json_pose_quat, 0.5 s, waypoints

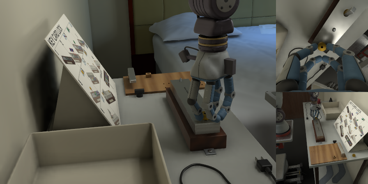R 649 132 883, -1 0 -100, -80 -60 1, 21, tips 19 -18 147, 18 19 147, -18 7 143, -18 -7 143. Camera 855 799 1205, -6 -93 -36, -99 9 -5
{"arm": {"position": [0.649, 0.132, 0.883], "rotation": [0.001, 0.895, -0.446, -0.005], "gripper": 0.021, "thumb": [0.019, -0.018, 0.147], "index": [0.018, 0.019, 0.147], "middle": [-0.018, 0.007, 0.143], "ring": [-0.018, -0.007, 0.143]}}

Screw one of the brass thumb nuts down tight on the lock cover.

{"arm": {"position": [0.642, 0.117, 0.885], "rotation": [-0.002, 1.000, 0.019, -0.007], "gripper": 0.034, "thumb": [0.019, -0.024, 0.146], "index": [0.018, 0.026, 0.147], "middle": [-0.018, 0.020, 0.146], "ring": [-0.018, -0.020, 0.145]}}
